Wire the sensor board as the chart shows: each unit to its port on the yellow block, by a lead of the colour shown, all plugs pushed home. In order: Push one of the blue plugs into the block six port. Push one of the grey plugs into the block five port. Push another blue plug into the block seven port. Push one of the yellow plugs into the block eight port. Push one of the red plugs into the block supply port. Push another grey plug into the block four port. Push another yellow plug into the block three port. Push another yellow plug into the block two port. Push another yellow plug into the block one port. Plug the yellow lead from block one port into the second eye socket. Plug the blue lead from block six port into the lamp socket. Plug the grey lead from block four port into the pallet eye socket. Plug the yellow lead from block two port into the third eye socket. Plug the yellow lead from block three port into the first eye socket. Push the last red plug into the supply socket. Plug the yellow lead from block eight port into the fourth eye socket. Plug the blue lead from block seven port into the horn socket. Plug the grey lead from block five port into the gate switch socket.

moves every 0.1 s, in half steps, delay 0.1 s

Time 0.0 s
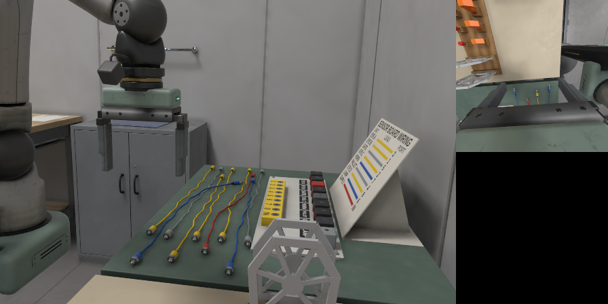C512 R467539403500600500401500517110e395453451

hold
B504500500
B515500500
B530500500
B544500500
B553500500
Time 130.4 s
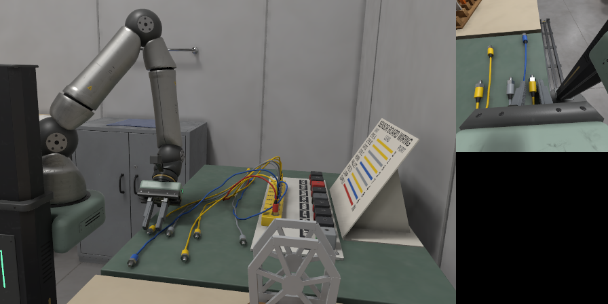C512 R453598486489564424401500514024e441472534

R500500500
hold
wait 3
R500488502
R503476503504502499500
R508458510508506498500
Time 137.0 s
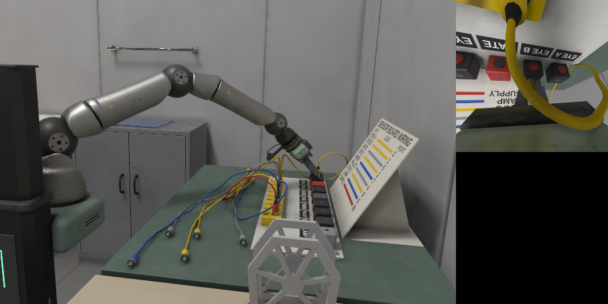C512 R579586586566574510485500599014e461508554

R500502500500500500510
hold
hold
hold
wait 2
R491492498499500504500
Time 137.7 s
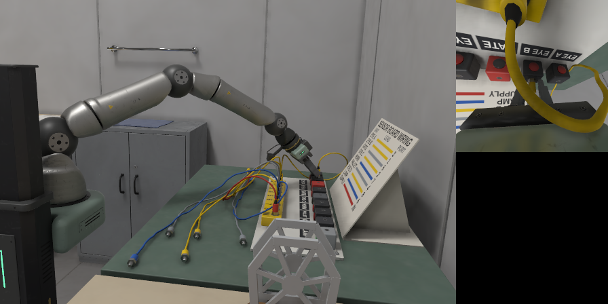C512 R579586586566574510485500599024e461508554

R483480496498502509500
R474460492499504513500
R466444487499508515500
R462422478499514513500
R461412472498520511500
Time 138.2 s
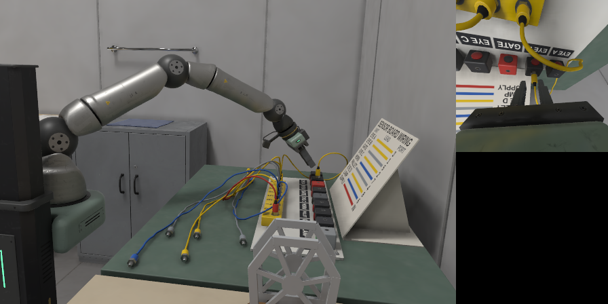C512 R571570582558582504494500600024e456498552

R462408466499524506500
R462412457500528502500
R454430449500530500500
R446450440498530502500
R437472428498528502500
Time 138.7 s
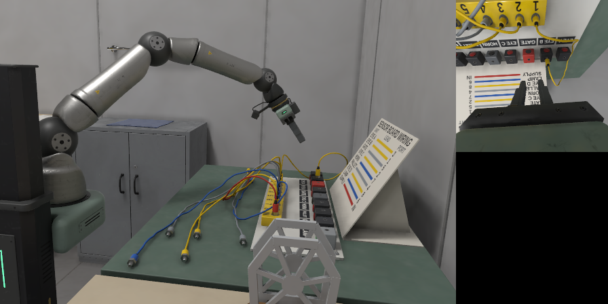C512 R558551568555583489520500598024e442482552

R429488420500528502500
R424498417500528502500
R424502415498530502500
R424500415498530502500
R422500415500528502500
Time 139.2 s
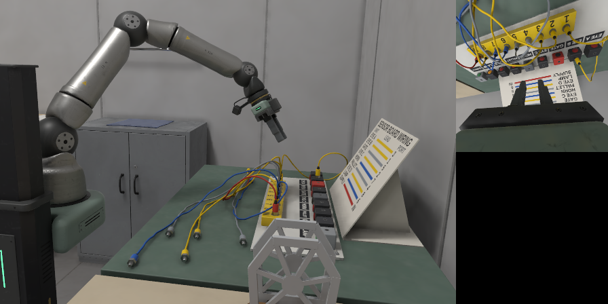C512 R539551547550584477543500590024e426470549

R421502413500528502500e452466476
R424502415498530502500e456470475
R424502415498530502500e456472477
R422504417500528502500e458476477
R422512417500528502500
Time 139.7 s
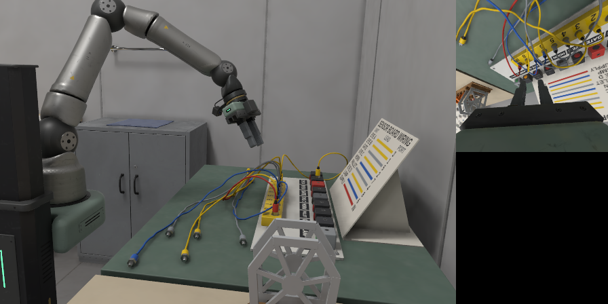C512 R515552521540585464567500574024e413461542

R424518417501528504500
R424524418503530503500
R425530420503530503500
R425534422503528503500
R425536420503528503500
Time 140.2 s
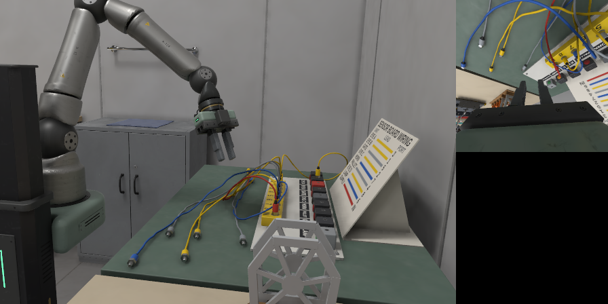C512 R494560499527587458585500553024e406457536

R423536421505528503500
R423534423505528503500
R425534422505528503500
R425536422505528503500
R425536422504530501500
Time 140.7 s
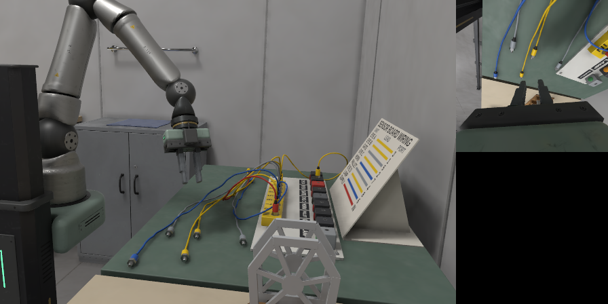C512 R473570477513589457596500528024e405455531

R425536422504530501500
R428542426504528501500
R434546426504526501500
R444544435502524502500
R453542445502520502500
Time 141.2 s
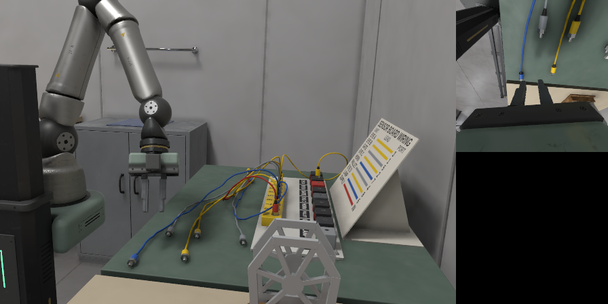C512 R457580459502591458600500505024e416457525

R467532462502514502500
R480520476502510500500
R492510490
hold
hold
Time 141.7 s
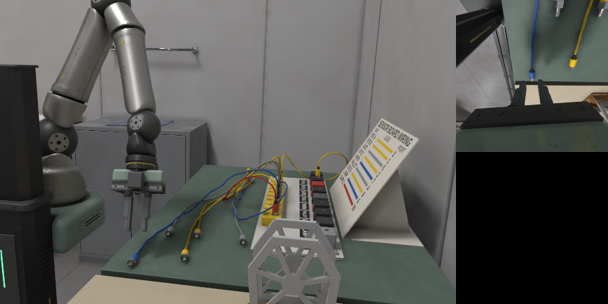C512 R451586453499591460600500497024e423459521

hold
hold
R502516489500502500500
R500536480500504500500
R499552476500504500500
R499556478500504500500
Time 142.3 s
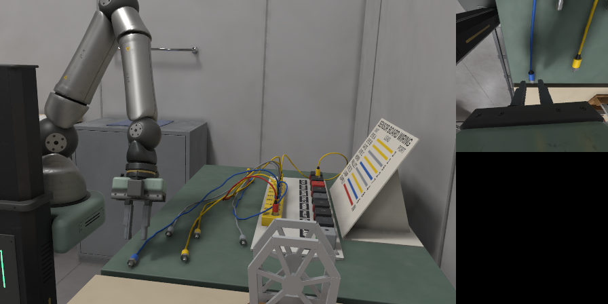C512 R451593449498591459600500495024e432463517

R500542484
R498524492
R498510498
hold
hold
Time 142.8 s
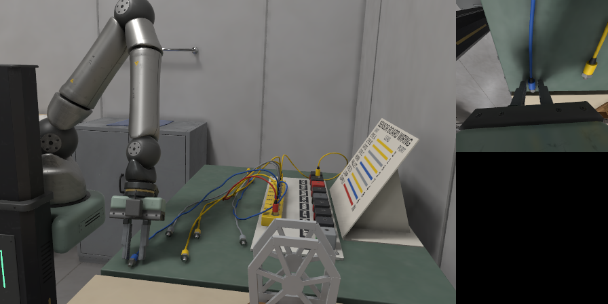C512 R451599447498591460600500494024e440467513

R500500500500500500476
hold
hold
hold
hold
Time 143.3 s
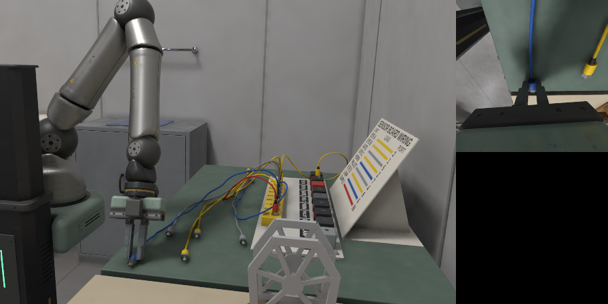C512 R451599447498591459600500494014e440467513

hold
R500488500502502500500
R502474502504504501500
R511460506510508500500
R523448511514512499500
R530440516520516498500e431464474
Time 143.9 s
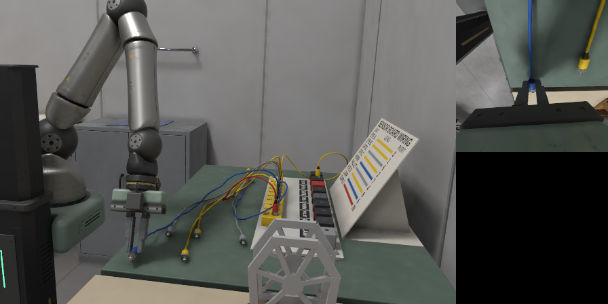C512 R453592448496594465599500489014e430461512

R540436522524520497500
R548434524527524494500
R553434527529524492500
R553436527529524492500
R553438527528524490500
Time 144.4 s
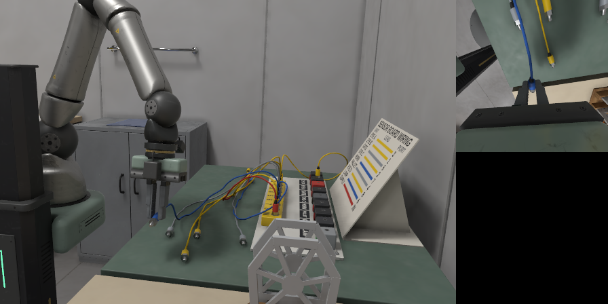C512 R465574454497599489595500469014e417456506

R556442529528524488500
R558446530528524488500
R563456533526524488500
R567468534526524486500
R571478535525524482500
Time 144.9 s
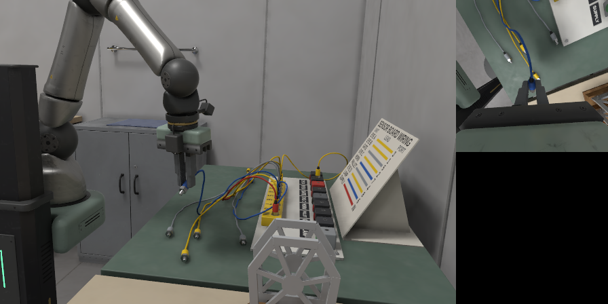C512 R484559464510598517584501446014e418456504

R576484538524524480500
R577488540522524481500
R576488538522524481500
R576488538522524479500
R579490540520526477500
